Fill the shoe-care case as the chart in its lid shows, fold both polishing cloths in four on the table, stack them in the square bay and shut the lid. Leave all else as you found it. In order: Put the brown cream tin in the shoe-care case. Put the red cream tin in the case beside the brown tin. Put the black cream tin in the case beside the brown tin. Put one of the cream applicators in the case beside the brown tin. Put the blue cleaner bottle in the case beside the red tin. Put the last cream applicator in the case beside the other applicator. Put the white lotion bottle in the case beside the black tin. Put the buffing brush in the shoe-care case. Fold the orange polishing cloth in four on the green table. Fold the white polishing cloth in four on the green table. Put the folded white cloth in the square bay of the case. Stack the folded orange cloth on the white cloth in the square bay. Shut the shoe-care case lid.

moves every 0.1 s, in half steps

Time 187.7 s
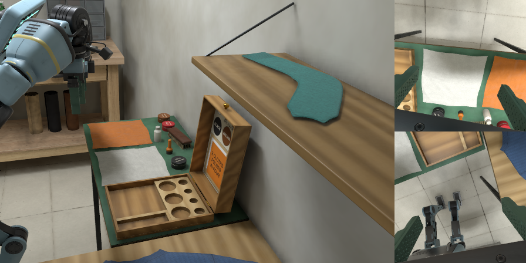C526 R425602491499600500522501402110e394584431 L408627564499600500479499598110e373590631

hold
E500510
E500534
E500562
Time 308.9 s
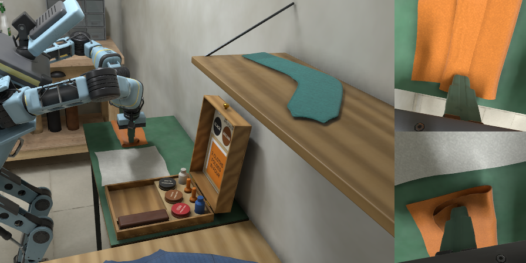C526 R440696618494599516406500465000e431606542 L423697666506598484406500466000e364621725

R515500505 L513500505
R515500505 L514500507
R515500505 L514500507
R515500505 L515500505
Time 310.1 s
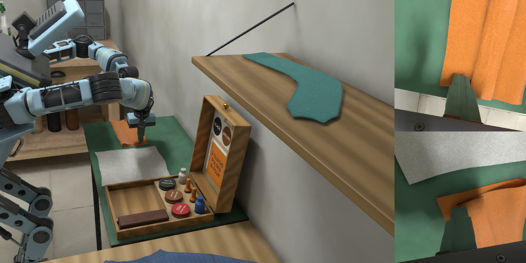C526 R449696622494599516406500465000e432610546 L432697670506598484406500466000e367623722

R506500502 L508500503
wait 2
R500500500
hold
L500498500
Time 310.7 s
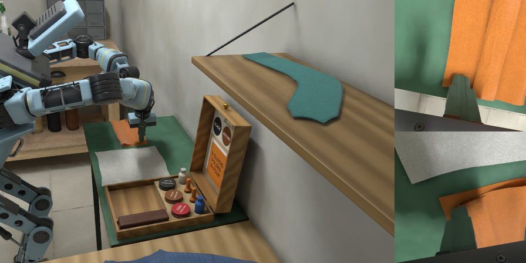C526 R450696622494599516406500465000e432611546 L433697670506598484406500466000e368623722

R500494500 L498494499
R498488499 L498488499
R494484498 L494482498
R491482497 L489482496
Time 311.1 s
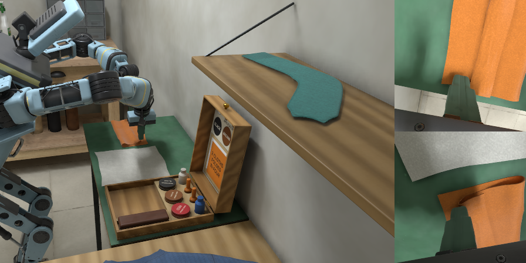C526 R450694622494599516406500465000e432610545 L432694670506598484406500466000e367622722

R483486494503502499500e495480492 L481488493
R476494491 L476494491
R474502491500500500500 L474502491
R477510492 L477510492
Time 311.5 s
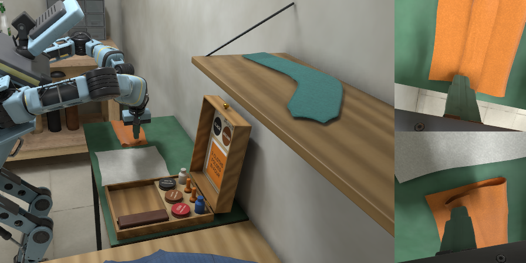C526 R444693620494598517406500466000e431606543 L427693668506598484406500466000e365621724

R487518495 L487518495e500500500
R492522497 L494524498
R496520499 L497520497
R498516499 L498514499
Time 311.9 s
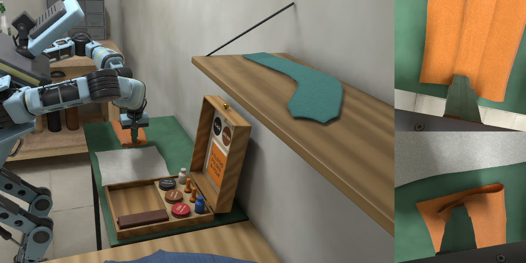C526 R443697619494598517406500466000e432607543 L425697667506598484406500466000e365622724

L500506500
hold
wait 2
R500502500 L500502500
R502504501 L500504500
